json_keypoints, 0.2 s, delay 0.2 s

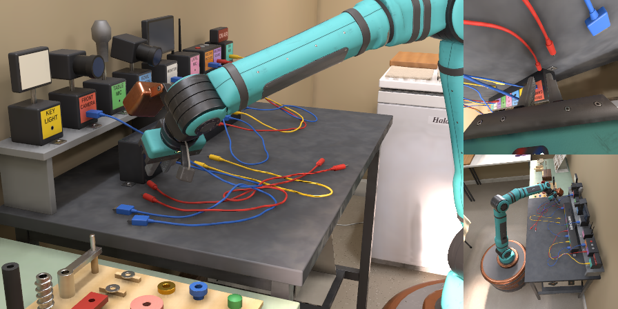R 717 369 57, 55 -43 -71, 62 79 0, 23. Camera 211 1380 463, 31 -89 -32, -94 -33 1
{"arm": {"points": [651.3, 421.2, 142.4, 704.1, 352.2, 56.9, 730.5, 385.9, 56.7]}}

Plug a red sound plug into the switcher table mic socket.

{"arm": {"points": [655.2, 416.2, 135.2, 706.3, 347.7, 48.3, 733.0, 381.0, 48.2]}}
